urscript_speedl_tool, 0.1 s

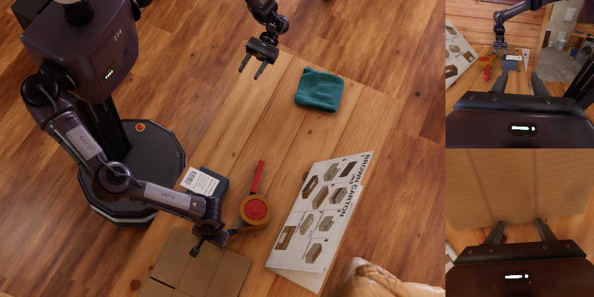R -35 1604 403, 0 100 0, -89 0 46, 70. L 96 1417 949, -50 15 -85, -86 0 51, 49. Base. Camera 1624, 0 91 42, 100 0 0

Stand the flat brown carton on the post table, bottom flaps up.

speedl(in_tool([-0.006, 0.059, 0.005, 0.00, 0.00, 0.00]), a=5) # right
rq_move(93) # right
speedl(in_tool([0.000, 0.000, 0.000, 0.00, 0.00, 0.00]), a=5) # left
rq_move(141) # left
set_base([0.000, 0.000, 0.00])
